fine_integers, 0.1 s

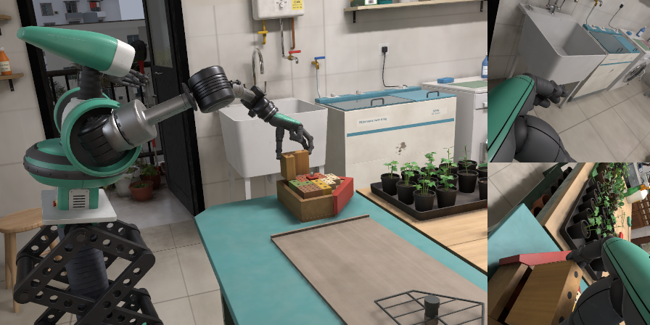R 647 -150 938, -5 -38 -92, 99 -16 1, 89, tips 14 -7 125, 23 100 126, 7 94 126, -10 43 56, -22 42 51. L 323 485 1175, 76 -47 -45, -50 -87 7, 96, tips 15 12 123, 21 -106 124, 4 -106 125, -13 -107 122, -28 -104 102. Base. Camera -53 -1352 1324, 38 88 -28, 90 -42 -8
64681,-14988,93806,21682,18448,-4201,8874,1413,-664,12456,2322,9987,12620,717,9434,12566,-1039,4273,5589,-2187,4180,5077,32272,48520,117500,23565,-5731,14249,9600,1503,1197,12309,2111,-10564,12424,398,-10618,12530,-1256,-10691,12154,-2815,-10436,10223,0,0,0

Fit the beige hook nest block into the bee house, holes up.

64841,-15238,92660,21683,18448,-4195,7346,1454,1224,12754,2255,9320,12809,713,8414,12528,-972,4221,5569,-2145,4180,5068,32279,48525,117496,23565,-5730,14248,9600,1501,1195,12310,2112,-10562,12425,398,-10616,12531,-1257,-10692,12153,-2816,-10435,10223,14,-1,0
